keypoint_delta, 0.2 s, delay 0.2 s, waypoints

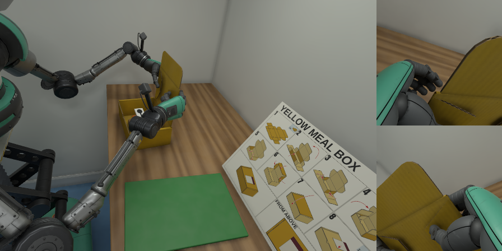R -17 359 685, -19 16 97, 96 -15 22, 3, tips 18 44 122, 24 63 125, 5 60 124, -12 59 122, -28 61 110. L -39 387 818, 39 50 -77, -86 -11 -50, 66, tips 16 -4 124, 21 -84 125, 4 -85 125, -13 -85 121, -28 -87 109. Base. Camera 1350, 8 58 81, 99 -13 0

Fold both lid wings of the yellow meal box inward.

R501508502505503500496505498t489519490i497478490m499494497r500500500l500501500 L507502499519501508491497495t502493500i500500500m500500500 B500500500
